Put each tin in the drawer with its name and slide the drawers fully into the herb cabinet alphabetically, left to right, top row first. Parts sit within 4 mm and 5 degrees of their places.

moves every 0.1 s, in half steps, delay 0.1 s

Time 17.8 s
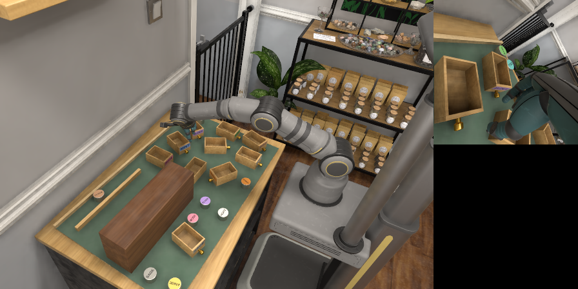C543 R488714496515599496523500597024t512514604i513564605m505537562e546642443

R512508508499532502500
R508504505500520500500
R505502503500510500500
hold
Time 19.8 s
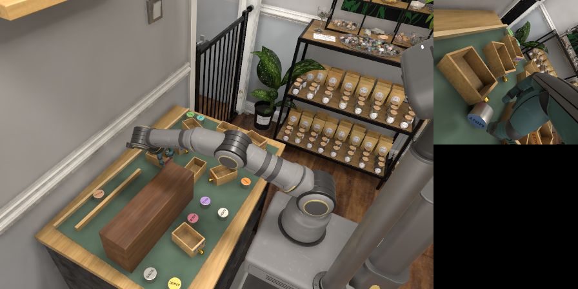C543 R467716462512599494545500589024t512514604i513564605m505537562e521647409

hold
hold
hold
hold
R502512501
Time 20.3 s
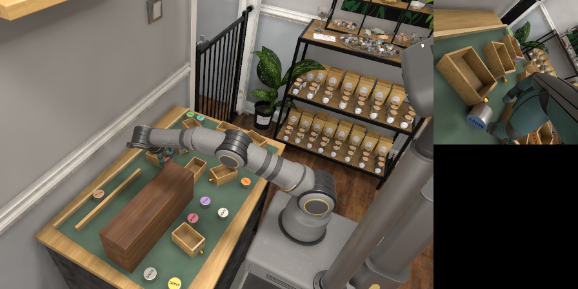C543 R467715462512599494545500589024t512514604i513564605m505537562e521647409

R502526501
R503540499
R502542501
R502536501
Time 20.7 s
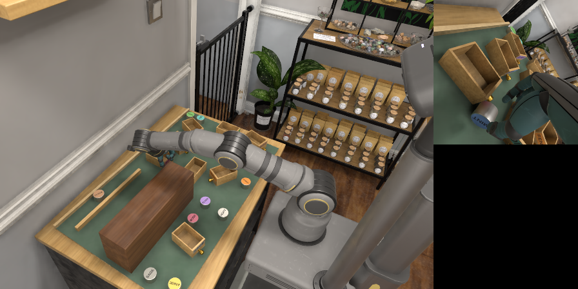C543 R467720462513599494545500589024t512514604i513564605m505537562e520649409

R500524500
R500512500
hold
hold
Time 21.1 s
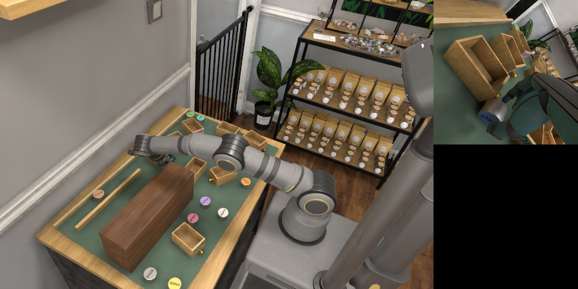C543 R467724462513599494545500589024t512514604i513564605m505537562e520651410

hold
Rt500503500i500498500
Rt500505500i500496500
hold
Rt500504500i500496500
Rt500504500i500496500
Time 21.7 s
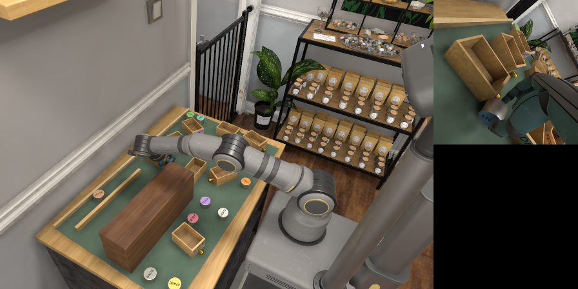C543 R467724462512599494545500589017t512518604i513560605m505537562e520651410

Rt500504500
Rt500504500i500496500
Rt500504500
hold
Rt501509498i501492498m500500498
Rt501515496i502486496m500500497
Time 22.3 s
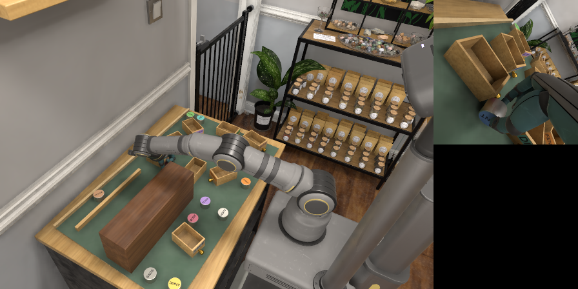C543 R467724462512599494545500589011t513523605i513557605m505537561e520651410

Rt501515495i502485495
R502498501t501516495i502484495m500500497
R504494500
R507490497m500500497
R509486494495502504500
